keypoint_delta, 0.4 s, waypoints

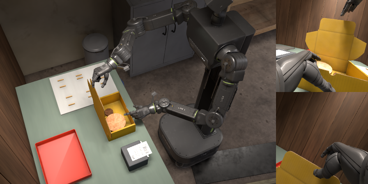R -167 1194 883, -28 83 -49, -80 -48 -36, 25, tips 12 13 105, 13 65 105, 5 37 62, -8 34 56, -18 32 50. L -7 1458 904, -81 49 34, 52 33 79, 61, tips 13 11 103, 13 -89 104, 5 -36 62, -8 -33 56, -18 -33 50. Base. Camera 1547, 2 82 58, 100 -3 0

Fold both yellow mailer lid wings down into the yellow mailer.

R496525493494496497508504502t500506500i500494500m500500500r500500499l500501500 L504525501500500501499500501t500500500i500500500m500500500r500500500l500500501 B499500500
